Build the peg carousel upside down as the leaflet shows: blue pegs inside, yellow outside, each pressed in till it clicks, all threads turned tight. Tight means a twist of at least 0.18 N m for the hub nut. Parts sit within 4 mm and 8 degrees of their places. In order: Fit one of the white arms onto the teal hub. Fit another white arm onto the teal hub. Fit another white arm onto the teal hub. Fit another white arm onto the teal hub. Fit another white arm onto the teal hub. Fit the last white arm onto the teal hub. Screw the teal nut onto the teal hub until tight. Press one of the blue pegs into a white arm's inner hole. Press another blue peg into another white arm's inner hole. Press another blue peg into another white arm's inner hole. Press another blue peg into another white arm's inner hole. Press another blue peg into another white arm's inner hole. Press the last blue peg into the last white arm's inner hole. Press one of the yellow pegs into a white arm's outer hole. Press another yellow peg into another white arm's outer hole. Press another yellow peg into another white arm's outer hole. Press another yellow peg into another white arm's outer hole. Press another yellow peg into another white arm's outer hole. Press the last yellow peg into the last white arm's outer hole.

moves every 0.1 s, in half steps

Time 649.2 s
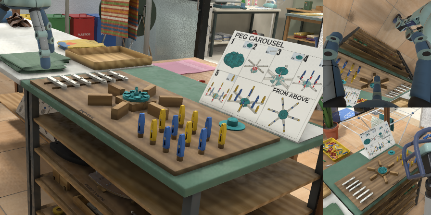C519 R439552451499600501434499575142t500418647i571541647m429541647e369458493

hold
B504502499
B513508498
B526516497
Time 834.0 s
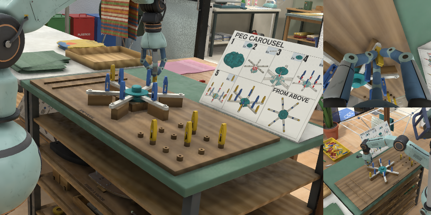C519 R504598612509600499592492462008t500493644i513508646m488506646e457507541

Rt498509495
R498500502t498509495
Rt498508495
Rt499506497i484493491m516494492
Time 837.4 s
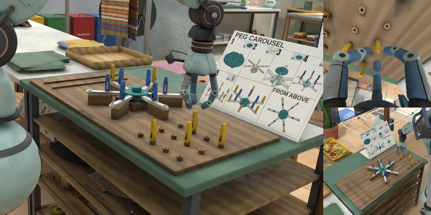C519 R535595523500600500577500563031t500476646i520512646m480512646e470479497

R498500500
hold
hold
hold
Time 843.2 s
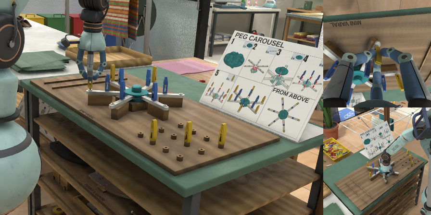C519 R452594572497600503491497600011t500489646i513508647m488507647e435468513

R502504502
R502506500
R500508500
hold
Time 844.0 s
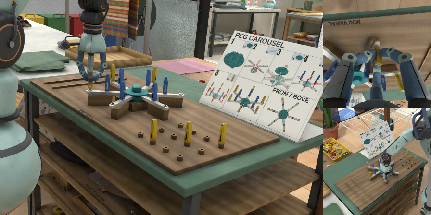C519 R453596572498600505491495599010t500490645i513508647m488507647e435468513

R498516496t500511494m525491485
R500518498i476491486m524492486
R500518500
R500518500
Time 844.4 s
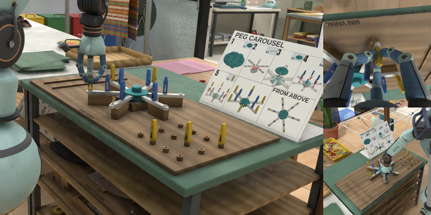C519 R452597572498600506491493599009t500491645i513508646m488507647e436469513

hold
Rt500512493i479488486m521488486
hold
hold
R500504500
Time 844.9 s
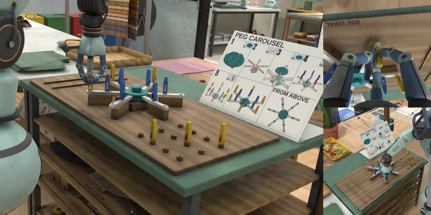C519 R453598572498600506491493599008t500491644i513506646m488506646e436469514

R500498498
R500498498
R500498494
R500500494
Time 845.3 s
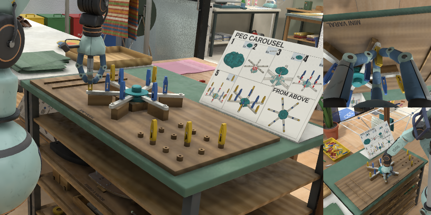C519 R453597571498600506491494599008t500491644i513506646m488506646e436468513

R500500494
R500500496i478491488m522490487
hold
hold
Rt500509496i483493491m517492491
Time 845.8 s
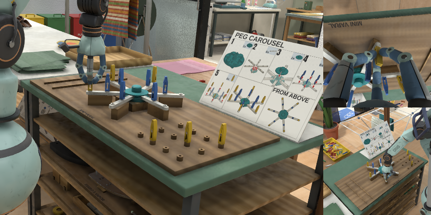C519 R453597570498600506491494599009t500491645i513506647m488506647e436468513

Rt500503498i494497497m506497497
Rt500499500i501500500m499500500
Rt500497500i503502500m498501500
Rt500495500i504502500m496502500
Rt500489500i507505499m492505499
Rt500490501i505504499m493505499
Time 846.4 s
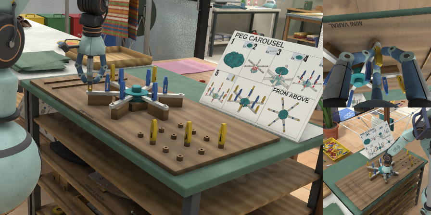C519 R453597570498600506491494599020t500484645i518509647m483509647e436468513

Ri503503500m496503500
Rt500497501
hold
R500496500t500499501i499500500
R500476500
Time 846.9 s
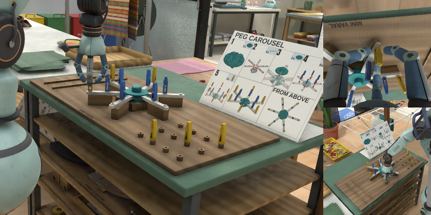C519 R453597570498600506491494599031t500477646i521512647m479512647e436468512

R502454496
R517440476500506500500
R535442453498512500500
R556466425498522500500
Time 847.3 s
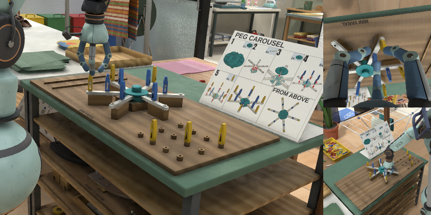C519 R456585565498600506495494600031t500477647i520511646m479512647e433463503

R570494408496532502500
R577508400496538502500
R577510400496542500500
R577508398494546500500
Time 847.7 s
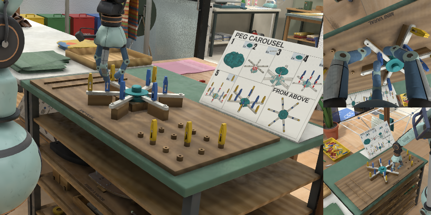C519 R472585545498600505522496597031t500477647i520511646m479512647e435460493

R577508398494548500500
R577510400494546498500
R577510400494546498500
R577510400496544498500
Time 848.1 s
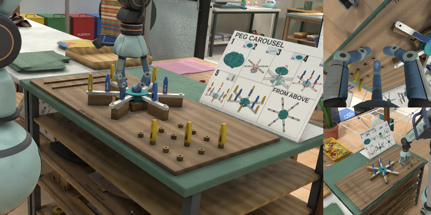C519 R488587523499600503554499584031t500477647i520511646m479512647e439460488

R577510400496542498500
R573514404496536498500
R564520418496528500500
R543532445496520500500
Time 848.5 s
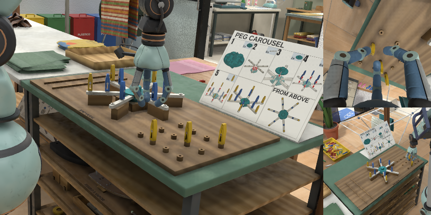C519 R503590503499600502574500567031t500477647i520511646m479512647e447462485

R521540475496510498500
R506528492
R500510498
hold
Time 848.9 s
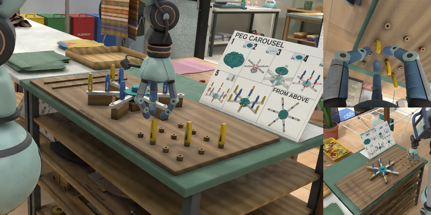C519 R506595499500600500577500564031t500477647i520511646m479512647e452465486

hold
R502522502500502500500
R502542502t500503500i497498500m504498500
R500548500t500504499i496498499m505498499
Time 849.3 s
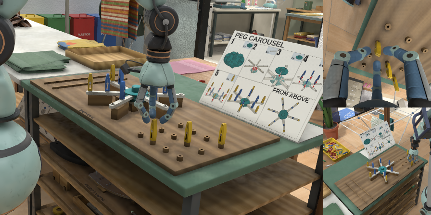C519 R506600500500600500578500563030t500477647i520511646m480511647e455466487

R500542500t500505500i496498500m504498500
R498526500t500505500i496498500m504498500
Rt500504500m504498500
R500500500t500505500i496498500m504498500
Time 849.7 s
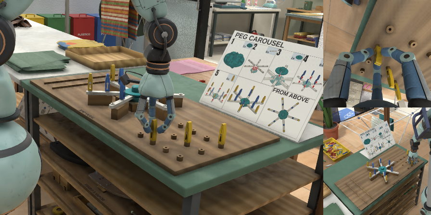C519 R506606500500600500578500563018t500484646i515509646m485509647e460469488

Rt500505500i496498500m504498500
Rt500505500i500501500m500500499
Rt500505500i501501500m500500499
Rt500501499i497498498m504498498
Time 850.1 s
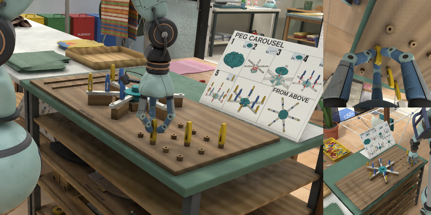C519 R506605500500600500578500563014t500489647i515509647m485508647e460469488

Rt500503498i491494496m509495497
Rt500506496i486492493m513493494
Rt500508496i485493493m514494494
hold
